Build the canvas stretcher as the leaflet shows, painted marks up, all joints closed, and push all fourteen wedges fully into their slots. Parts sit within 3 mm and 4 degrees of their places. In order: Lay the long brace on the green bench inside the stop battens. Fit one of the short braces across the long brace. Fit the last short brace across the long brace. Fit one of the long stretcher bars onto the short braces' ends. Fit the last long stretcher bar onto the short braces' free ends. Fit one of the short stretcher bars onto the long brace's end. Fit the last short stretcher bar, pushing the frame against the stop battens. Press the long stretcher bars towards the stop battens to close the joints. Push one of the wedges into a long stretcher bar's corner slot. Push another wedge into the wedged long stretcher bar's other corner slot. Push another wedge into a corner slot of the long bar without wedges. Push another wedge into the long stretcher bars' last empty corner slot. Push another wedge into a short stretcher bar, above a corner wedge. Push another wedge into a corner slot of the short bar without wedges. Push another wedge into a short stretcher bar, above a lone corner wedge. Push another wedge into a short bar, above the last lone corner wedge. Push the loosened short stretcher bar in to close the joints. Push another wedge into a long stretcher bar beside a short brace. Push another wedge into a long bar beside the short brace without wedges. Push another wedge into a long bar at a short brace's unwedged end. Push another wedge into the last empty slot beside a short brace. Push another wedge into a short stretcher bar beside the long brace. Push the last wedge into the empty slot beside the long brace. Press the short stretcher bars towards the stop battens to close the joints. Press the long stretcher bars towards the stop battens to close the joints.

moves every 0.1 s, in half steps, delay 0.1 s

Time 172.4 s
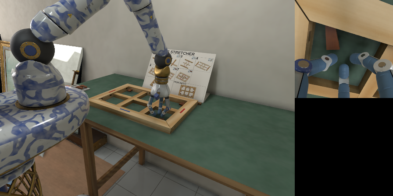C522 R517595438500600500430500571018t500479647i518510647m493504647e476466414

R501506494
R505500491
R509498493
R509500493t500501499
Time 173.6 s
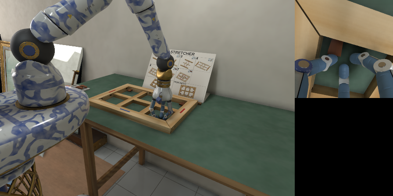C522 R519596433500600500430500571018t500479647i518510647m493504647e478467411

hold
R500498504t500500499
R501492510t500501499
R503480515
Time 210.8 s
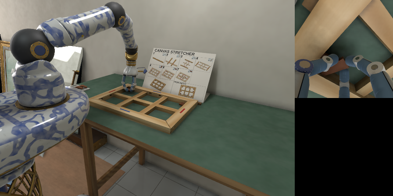C522 R475593516497600494465493406018t500481647i510506648m484510648e465491450

R495502509
R492500509
R494502510
hold
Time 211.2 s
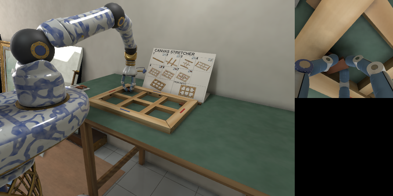C522 R474593517497600494465493406018t500481647i510506648m484510648e464491451

hold
R499500502
hold
hold
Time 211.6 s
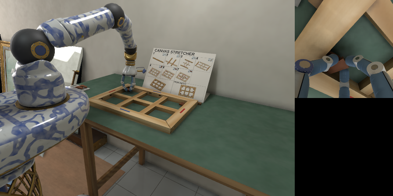C522 R474593517497600494465493406018t500481647i510506648m484510648e464491451

hold
Rt500498500i498499499m498499500
hold
Rm498499500
Rt500499500m498500500
Rm499501500
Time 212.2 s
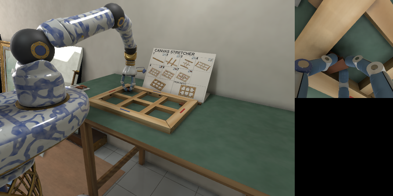C522 R474593517497600494465493406020t500478647i510506647m481510649e464491451

hold
Rt500501500
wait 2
R501488503i494497498m502499498
R500478500i492495498
R506484478505502496500i491495497
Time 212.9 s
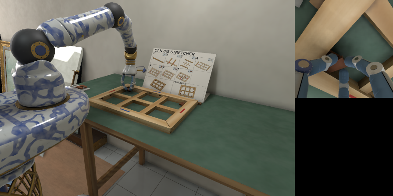C522 R474590517497600494465493406015t500479647i505503646m483510647e464490451

R511496458511502493500i499499500
R505500456509498496500i503502501
R497498470503496499500i505503502
R495500488
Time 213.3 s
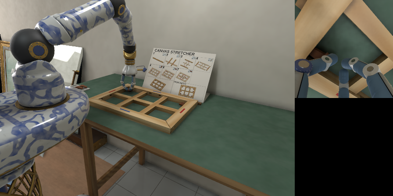C522 R475589509500600500466500406015t500479647i505503646m483510647e466480444

Ri502501500
R499500502
hold
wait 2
R500510507500498500500
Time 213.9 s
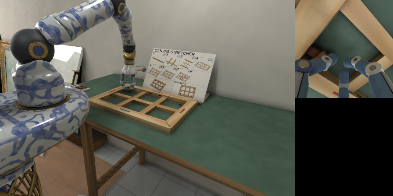C522 R475589508500600500466500406016t500479647i507504646m483510647e466480443

R502520513
R501524510500498500500
R499522506
R498512508
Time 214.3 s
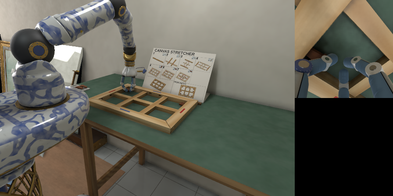C522 R475593510500600500467500405016t500479647i507504646m483510647e466483445

R496506511
R499502513
R502500513
R501500514t500498500
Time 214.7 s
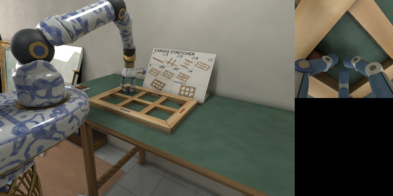C522 R475594512500600500467500405015t500480647i507504646m483510647e466485446

R501500514t500497500
R500500512t500498500
R499500509t500501500
R498500508t500501500
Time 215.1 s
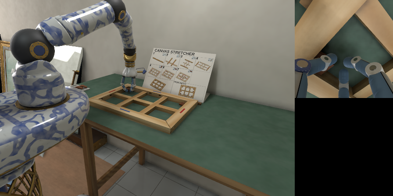C522 R475594514500600500467500405017t500478647i507504646m483510647e466486447

R493500508t500501500
R491500507
R491500507
R494502506
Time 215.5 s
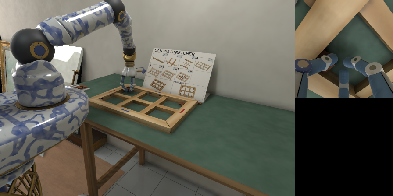C522 R474593515500600500467500405016t500479647i507504646m483510647e465486448

hold
R499498502
R502492497
R500482484
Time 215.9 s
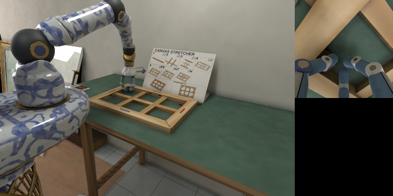C522 R474593515500600500467500406016t500480646i507504646m483510647e465486448

R499474474
R500480481
R500494496
hold
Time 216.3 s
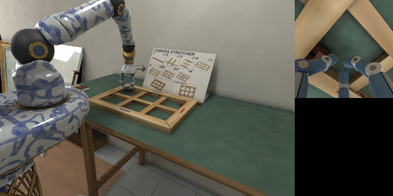C522 R474589511500600500467500405016t500479647i507504646m483510647e465480444

hold
R475482504500504500500
R448468506500510500500
R414474507501516498500
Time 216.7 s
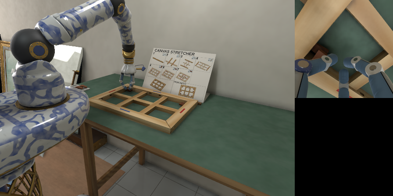C522 R471586511500600500465500406016t500479647i507504646m483510647e463477444

R391492508499520497500
R378500509498522499500
R376502510500524500500
R375502507500524500500
